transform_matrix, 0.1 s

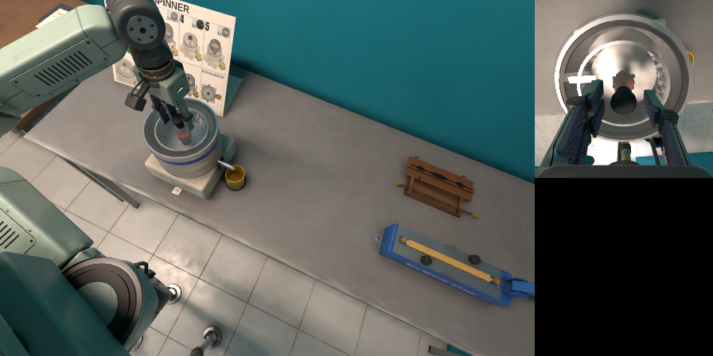R 545 233 226, 0 0 -100, 18 -98 0, 50. Base. Camera 377 -144 726, 35 22 -91, 65 -76 7
matrix: 0.984 0.177 0.000 0.545 0.177 -0.984 -0.002 0.233 0.000 0.002 -1.000 0.226; gripper: 0.050
base: 0.000 0.000 0.000

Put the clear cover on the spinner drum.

matrix: 0.984 0.177 0.001 0.545 0.177 -0.984 -0.002 0.233 0.000 0.002 -1.000 0.236
